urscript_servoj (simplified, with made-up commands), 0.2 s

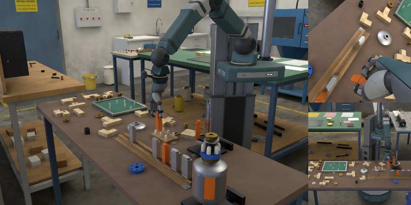R joints 56 47 86 47 103, 411 -463 169, 56 22 -80, -74 -29 -60, 12, tips 17 51 120, 24 77 99, 4 78 104. Torso joints 732. Base. Camera 1526 -570 569, -95 7 -29, 8 100 -2
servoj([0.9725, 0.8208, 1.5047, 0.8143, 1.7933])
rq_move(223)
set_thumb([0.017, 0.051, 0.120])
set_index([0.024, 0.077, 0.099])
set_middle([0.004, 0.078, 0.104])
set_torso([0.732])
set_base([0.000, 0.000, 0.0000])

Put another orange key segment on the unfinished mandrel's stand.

servoj([0.9519, 0.8054, 1.5137, 0.8206, 1.5085])
rq_move(255)
set_thumb([0.019, 0.061, 0.115])
set_index([0.023, 0.075, 0.099])
set_middle([0.005, 0.077, 0.104])
set_base([0.000, 0.000, 0.0003])
